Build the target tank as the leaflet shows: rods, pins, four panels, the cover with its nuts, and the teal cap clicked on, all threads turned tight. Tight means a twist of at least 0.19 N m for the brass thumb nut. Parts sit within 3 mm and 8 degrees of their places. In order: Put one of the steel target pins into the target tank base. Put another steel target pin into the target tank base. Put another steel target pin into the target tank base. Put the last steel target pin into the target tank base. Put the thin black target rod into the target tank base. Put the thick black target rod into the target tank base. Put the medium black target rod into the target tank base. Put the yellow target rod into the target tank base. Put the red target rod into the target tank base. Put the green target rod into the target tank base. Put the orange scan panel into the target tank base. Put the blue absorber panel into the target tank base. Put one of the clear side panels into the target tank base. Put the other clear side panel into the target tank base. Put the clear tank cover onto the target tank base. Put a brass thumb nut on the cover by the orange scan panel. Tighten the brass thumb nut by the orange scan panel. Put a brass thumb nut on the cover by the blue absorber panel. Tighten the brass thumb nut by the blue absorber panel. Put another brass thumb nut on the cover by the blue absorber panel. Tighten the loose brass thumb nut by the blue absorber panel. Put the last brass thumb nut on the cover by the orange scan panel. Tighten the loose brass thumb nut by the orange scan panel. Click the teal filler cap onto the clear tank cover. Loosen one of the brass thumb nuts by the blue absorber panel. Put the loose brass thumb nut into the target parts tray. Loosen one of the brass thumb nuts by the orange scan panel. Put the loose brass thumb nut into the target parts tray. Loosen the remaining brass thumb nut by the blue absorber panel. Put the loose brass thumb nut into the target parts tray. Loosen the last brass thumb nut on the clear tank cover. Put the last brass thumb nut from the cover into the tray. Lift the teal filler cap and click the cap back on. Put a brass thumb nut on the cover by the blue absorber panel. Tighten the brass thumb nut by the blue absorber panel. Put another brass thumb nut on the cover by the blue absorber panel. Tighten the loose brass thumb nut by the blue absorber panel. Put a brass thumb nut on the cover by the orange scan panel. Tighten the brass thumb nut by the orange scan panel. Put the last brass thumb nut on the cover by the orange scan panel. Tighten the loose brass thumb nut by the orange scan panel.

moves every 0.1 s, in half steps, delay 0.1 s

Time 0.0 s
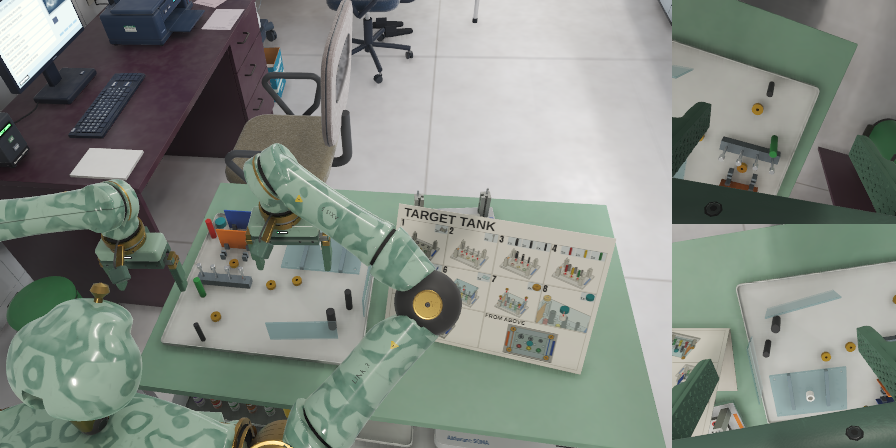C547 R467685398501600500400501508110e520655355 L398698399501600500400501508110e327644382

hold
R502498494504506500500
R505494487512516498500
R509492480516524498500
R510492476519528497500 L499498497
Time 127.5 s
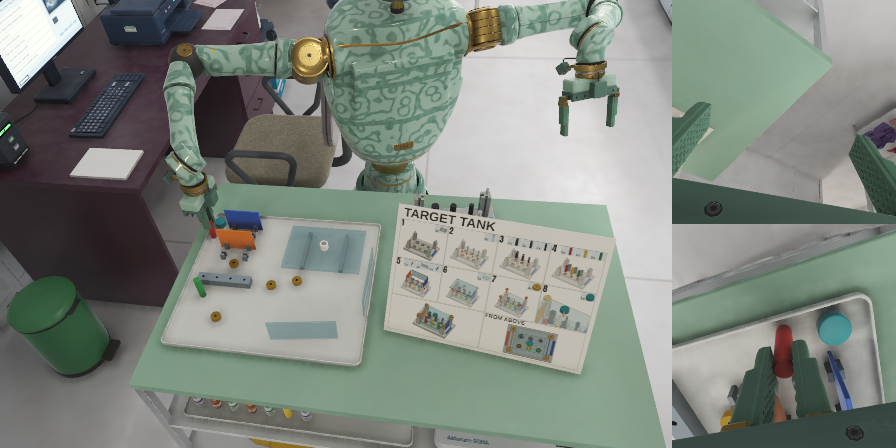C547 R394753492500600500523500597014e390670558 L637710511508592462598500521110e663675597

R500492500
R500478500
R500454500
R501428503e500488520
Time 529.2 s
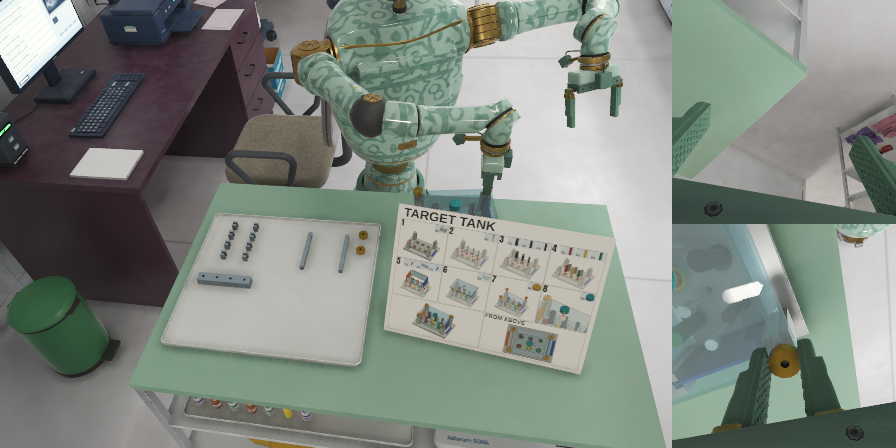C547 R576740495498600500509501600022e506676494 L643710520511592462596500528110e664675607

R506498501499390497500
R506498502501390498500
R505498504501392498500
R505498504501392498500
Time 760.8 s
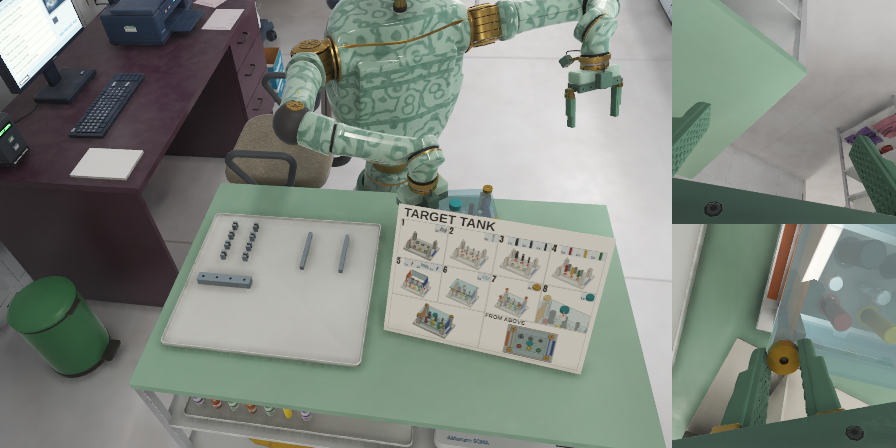C547 R532741468500600499593500536022e463671486 L644710520510592463596500528110e664675607

R499498502500608500500
R499498502500602500500
R499498502500590500500
R499498502500574500500
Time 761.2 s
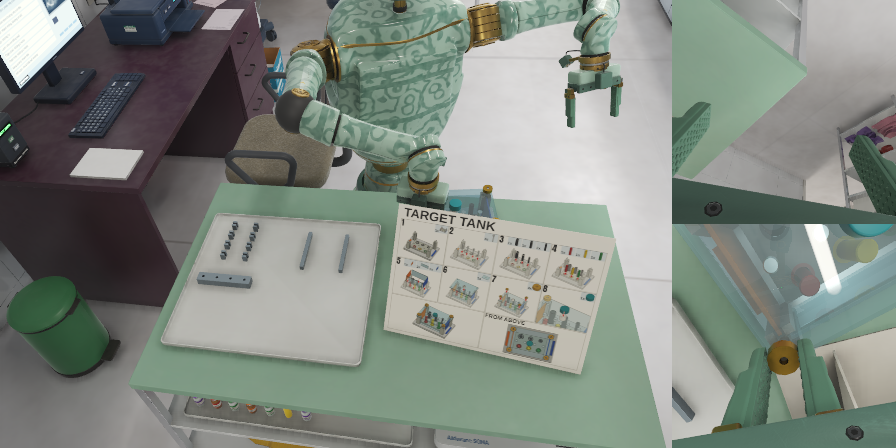C547 R532741468498600498591501458022e466664487 L643710520510592463596500528110e664675607

R500498500500558500500
R500498500500534500500
hold
hold
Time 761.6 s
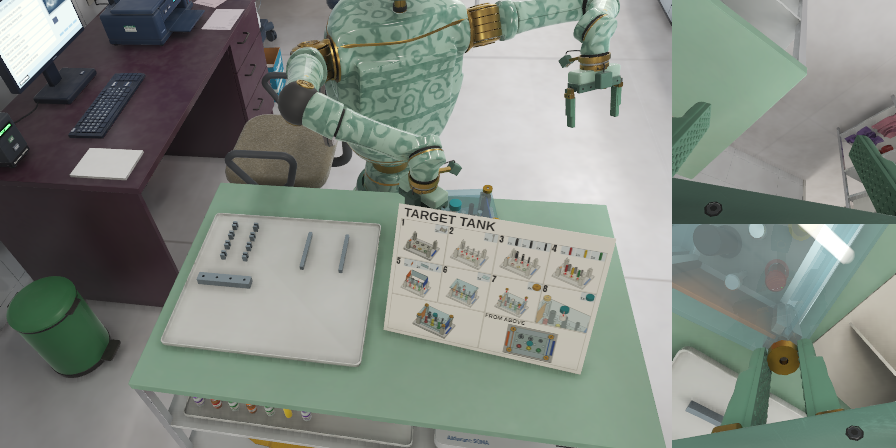C547 R532741468498600498565500424022e468660488 L643710520510592463596500528110e664675607

R500498500500500500513
hold
hold
R499500502
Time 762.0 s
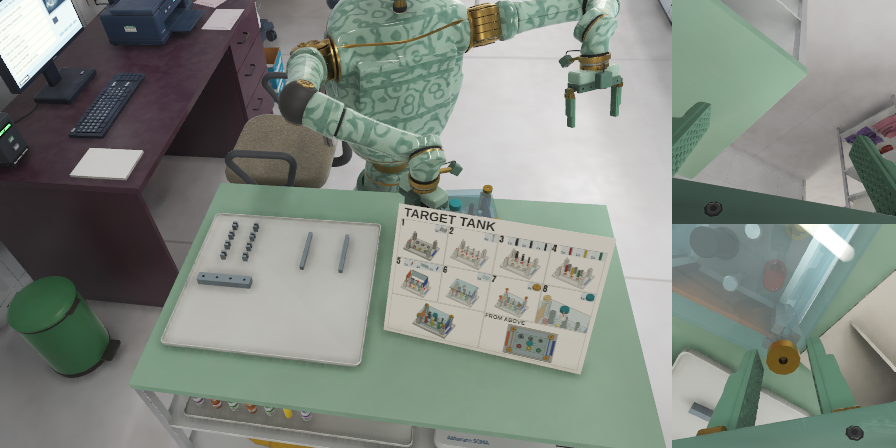C547 R532741468498600498564500423035e468660488 L644710520510592463596500528110e664675607

R499500502500492500500
R499500502500456500500
R499500502500420500500
R500500500500402500500
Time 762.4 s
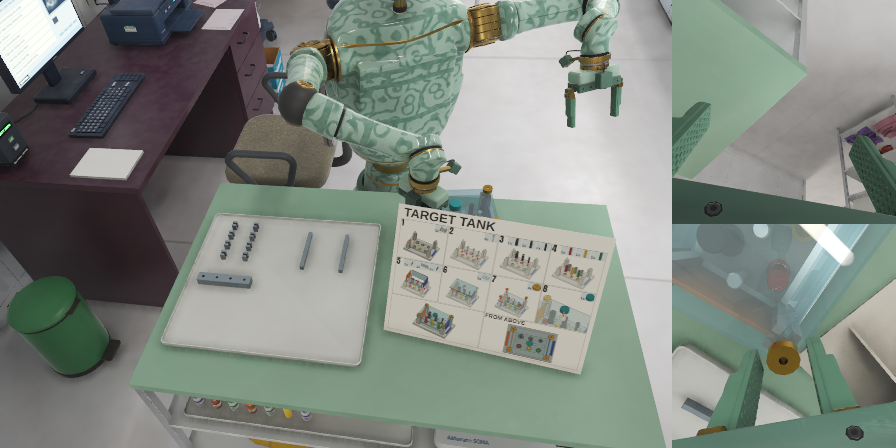C547 R532741468498600498574500433035e467661488 L644710520510592462596500528110e664675607

R500500500500400500500
R500498500500398500500
R500498500500398500500
R499500502500398500500
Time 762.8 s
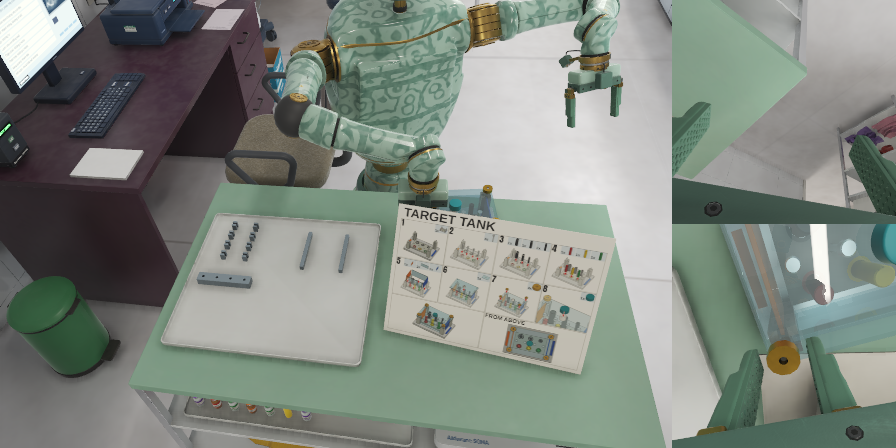C547 R532741468499600499600501501035e464668487 L644710520510592463596500528110e664675607

R499500502500398500500
R499500502500398500500
R500500500500400500500
R500500500500400500500
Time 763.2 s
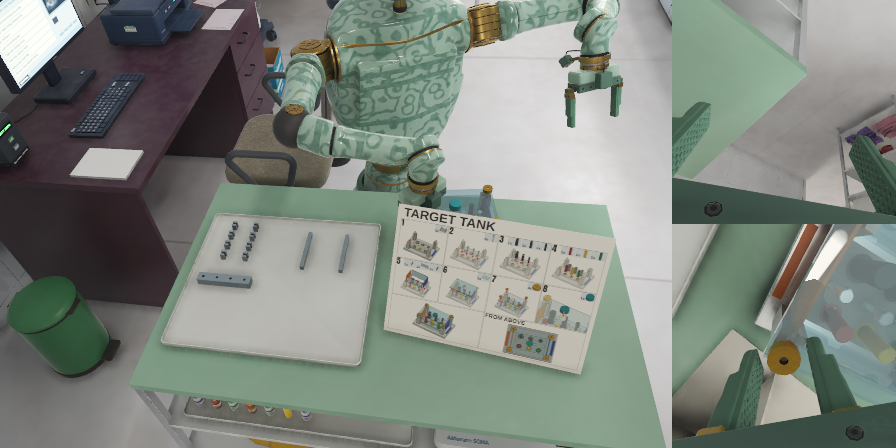C547 R532741468500600500571500570035e463674486 L644710520510592463596500528110e664675607

R499500502498398499500
R499500502498402499500
R499498502500408500500
R499500502500418500500
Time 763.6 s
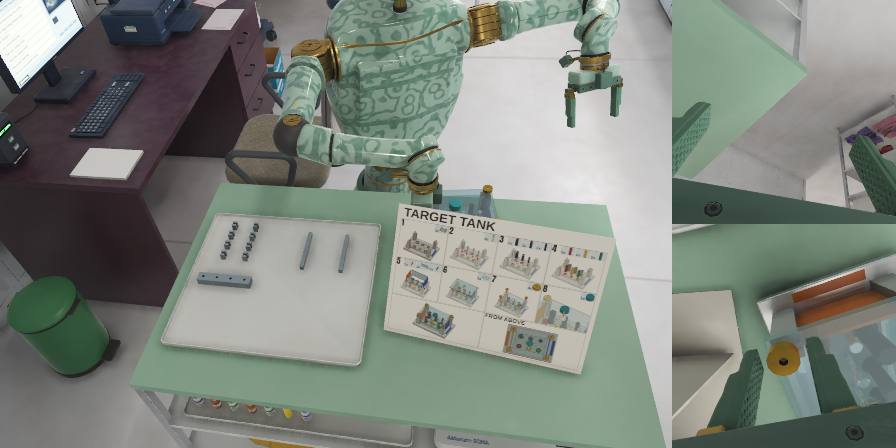C547 R532741468500600501504499600035e462680486 L644710520510592463596500528110e664675607

R500500500500430500500
R500500500500448500500
R499498502500464500500
R499500502498482499500
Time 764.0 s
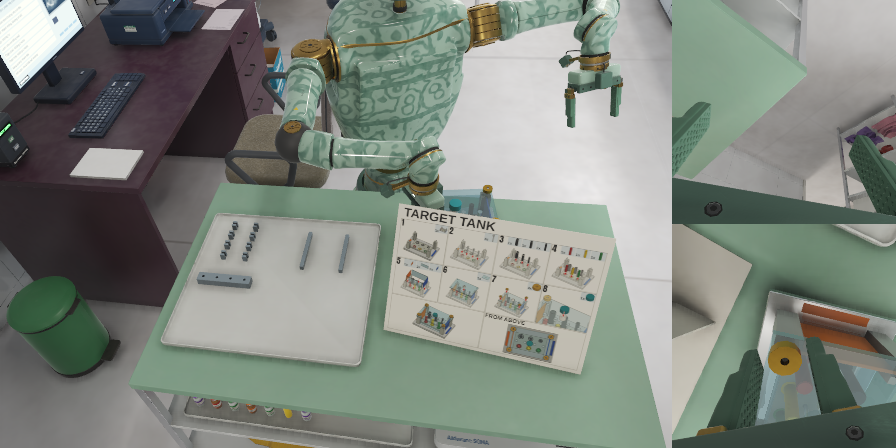C547 R532741468499600502453498588035e462684486 L644710520510592463596500528110e664675607

hold
hold
R500498500500500500465
hold
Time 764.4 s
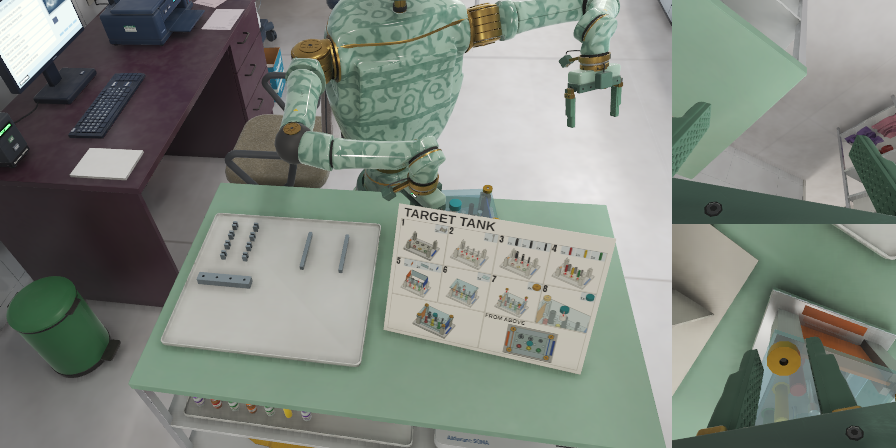C547 R532741468500600501446499584035e462685486 L644710520510592463596500528110e664675607

hold
hold
R499498502500508500500
R500498500500546500500
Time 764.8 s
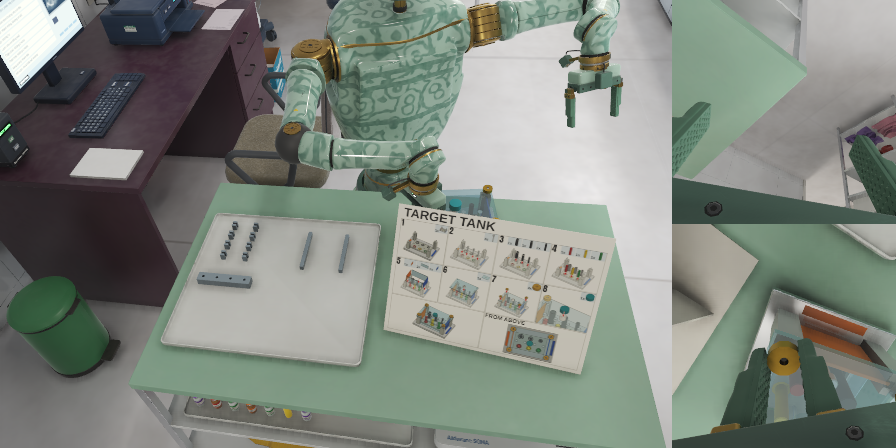C547 R532741468500600501447499585023e462685486 L644710520510592463596500528110e664675607

R498498499500588500500
R498498499500606500500
R498498499502610501500
R498498499502610501500
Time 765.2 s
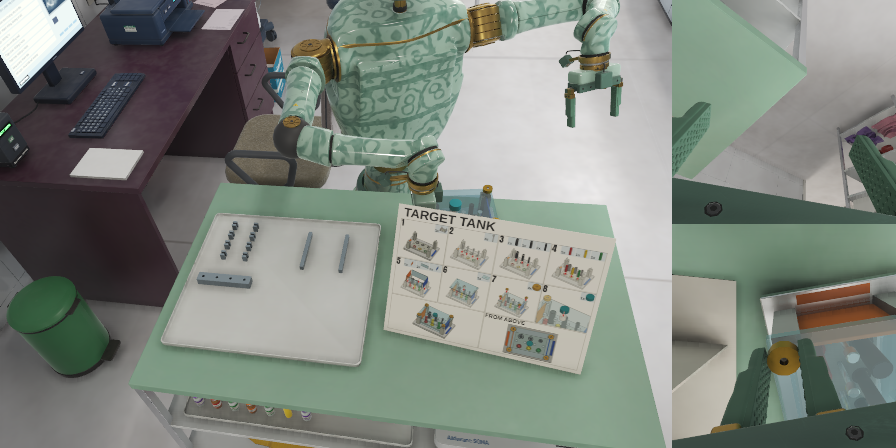C547 R532741468500600501507499600023e462681486 L644710520510592462596500528110e664675607

R498498499500610500500
R498498499500610500500
R498498499502610501500
R498498499502610501500
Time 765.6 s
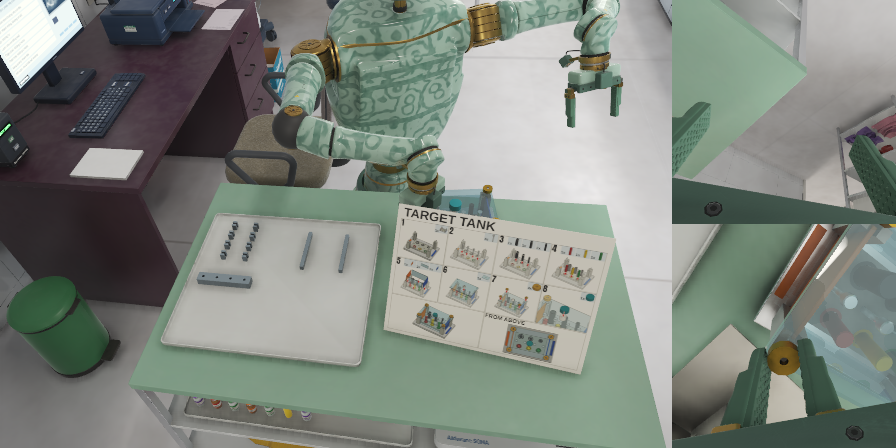C547 R532741468500600499578500563022e462674486 L644710520510592463596500528110e664675607

R497498501499610502500
R499498502499610502500
R499498502500608500500
R499498502500600500500
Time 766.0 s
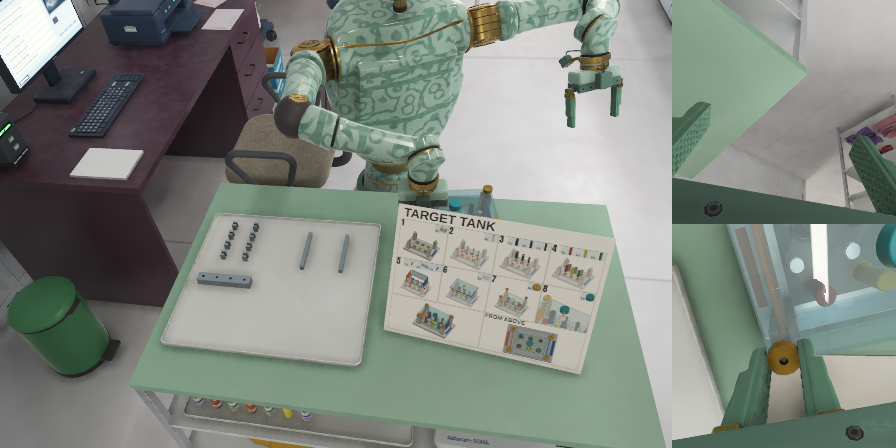C547 R532741468499600498599501485022e464667487 L644710520510592463596500528110e664675607

R499498502500590500500
R500498500500576500500
R500498500500558500500
R500498500500532500500
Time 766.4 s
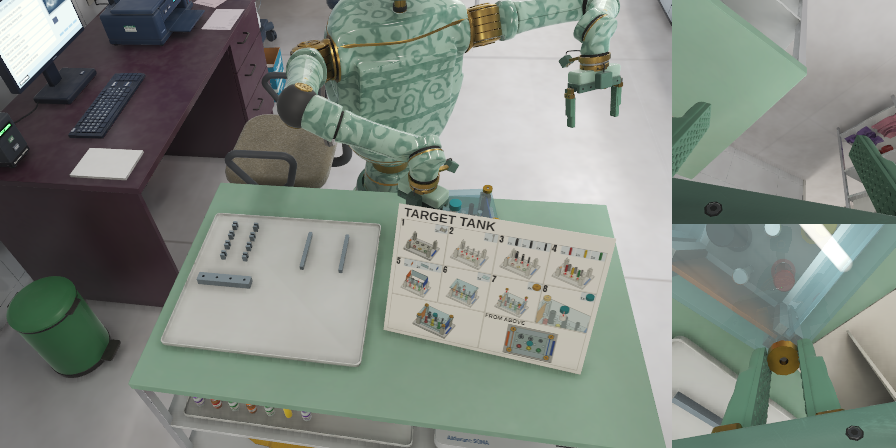C547 R532741468498600498571500430022e467662488 L643710520510592463596500528110e664675607

hold
hold
R500498500500500500513
hold
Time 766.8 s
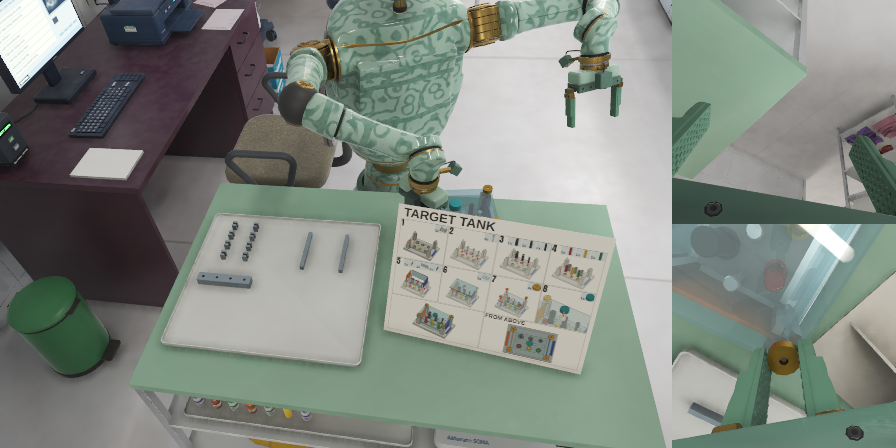C547 R532741468498600498565500424023e468660488 L643710520510592463596500528110e664675607

hold
hold
R499500502500492500500
R499500502500458500500
R499500502500420500500
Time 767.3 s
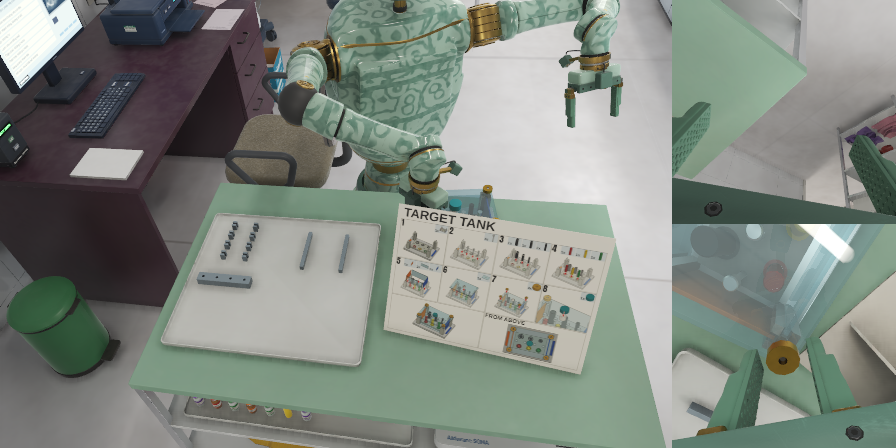C547 R532741468498600498566500425035e468660488 L644710520510592463596500528110e664675607

R498500499500402500500
R500500500500398500500
R500500500500400500500
R499500502500398500500
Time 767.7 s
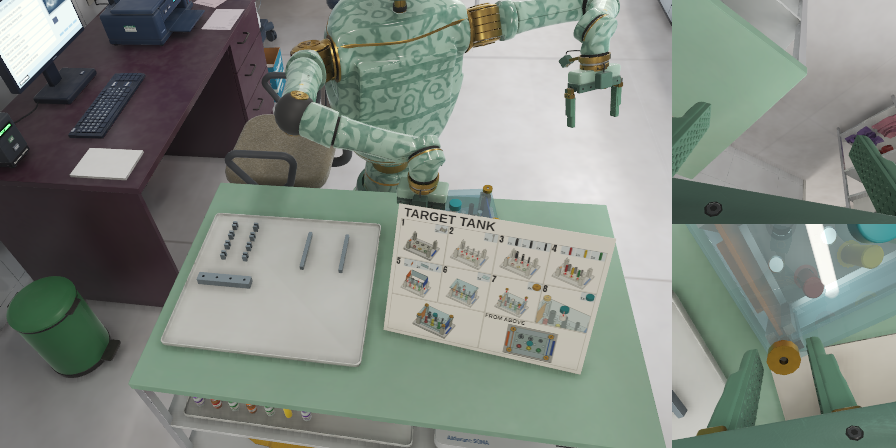C547 R532741468499600498598501482035e465667487 L643710520510592463596500528110e664675607

R499498502500398500500
R499498502500398500500
R500500500500398500500
R500500500498400499500
